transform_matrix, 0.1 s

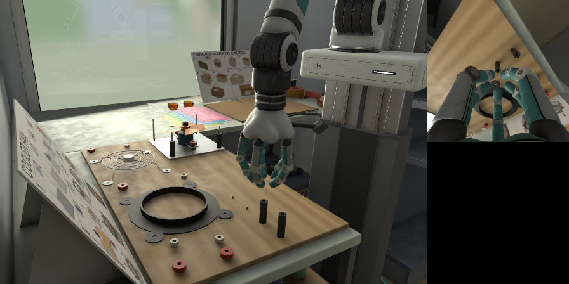R 543 66 941, 0 0 -100, 93 -36 0, 28, tips 0 -22 147, 21 -7 147, 12 17 146, -13 18 147, -21 -7 146. Base. Camera 1072 445 1243, -66 -67 -33, -71 70 1
matrix: 0.364 0.931 -0.004 0.543 0.931 -0.364 0.001 0.066 -0.001 -0.004 -1.000 0.941; gripper: 0.028; thumb: 0.000 -0.022 0.147; index: 0.021 -0.007 0.147; middle: 0.012 0.017 0.146; ring: -0.013 0.018 0.147; little: -0.021 -0.007 0.146
base: 0.000 0.000 0.000

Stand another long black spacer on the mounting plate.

matrix: 0.364 0.931 -0.004 0.543 0.931 -0.364 0.001 0.066 -0.001 -0.004 -1.000 0.938; index: 0.021 -0.008 0.147; middle: 0.013 0.017 0.146; ring: -0.014 0.019 0.147
